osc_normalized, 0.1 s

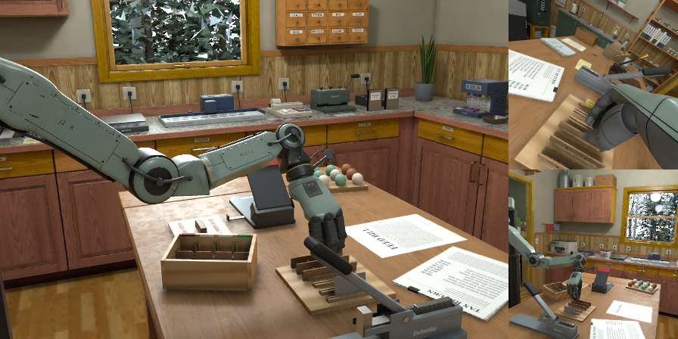R 546 496 90, 11 10 -99, 70 -71 1, 8, tips 19 43 149, 31 69 150, 8 70 150, -13 49 80. Base. Camera 865 -515 574, -43 86 -27, 90 44 -2

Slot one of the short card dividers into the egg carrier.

[0.006, -0.001, -0.031, 0.007, -0.001, -0.002, 0.86, 0.000, 0.000, 0.000, 0.000, 0.000, 0.000, 0.000, 0.000, 0.000, 0.000, 0.000, 0.000, 0.000, 0.000, 0.000]
